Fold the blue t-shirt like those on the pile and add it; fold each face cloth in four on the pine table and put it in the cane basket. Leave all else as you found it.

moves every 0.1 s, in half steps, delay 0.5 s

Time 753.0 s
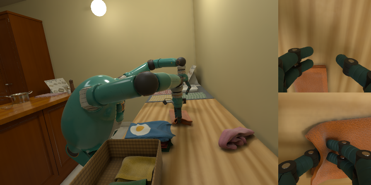C511 R546588458502599510516490598000t500493646i512511647m488509647e503520391 L576565531500600500597500477036t500527645i512474647m488474647e525506587

R505466542497500501500e512476541
R505472542497500501500
R506478540496500500500
R505484537
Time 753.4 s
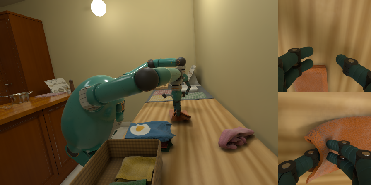C511 R547578463501600509515491598000t500493646i512511647m488509647e505515396 L576565531500600500597500477036t500527645i512474647m488474647e525506586

R504488535498500499500
R504492530498500499500
R503496519
hold
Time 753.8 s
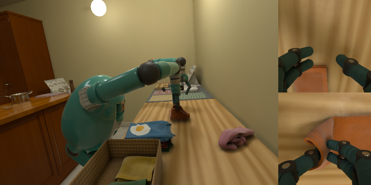C511 R548572472500600507515493599000t500493646i512511647m488509647e508511405 L576565531500600500597500477036t500527645i512474647m488474647e525506586

hold
hold
hold
hold
